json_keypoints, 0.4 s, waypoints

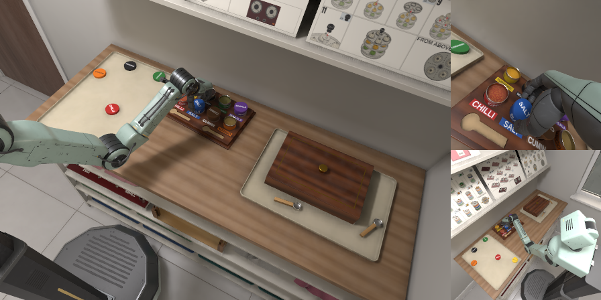R 707 -237 66, -2 1 -100, 99 -15 -2, 55, tips 20 18 149, 31 91 150, 7 92 150, -13 52 68. Base. Camera -111 -641 1075, 53 17 -83, 38 -92 5
{"arm": {"points": [709.2, -238.4, 186.0, 669.9, -231.9, 66.8, 743.9, -242.9, 65.3], "thumb": [19.7, 17.7, 148.9], "index": [31.0, 91.2, 150.1], "middle": [7.2, 92.2, 149.7], "ring": [-13.3, 51.7, 67.9]}, "base": [0.0, 0.0, 0.000]}

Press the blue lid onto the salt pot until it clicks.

{"arm": {"points": [697.5, -210.6, 210.7, 652.8, -203.3, 91.6, 737.7, -215.9, 89.9], "thumb": [19.7, 13.2, 148.9], "index": [31.0, 99.0, 150.1], "middle": [7.7, 98.2, 149.7], "ring": [-13.3, 50.3, 74.9]}}
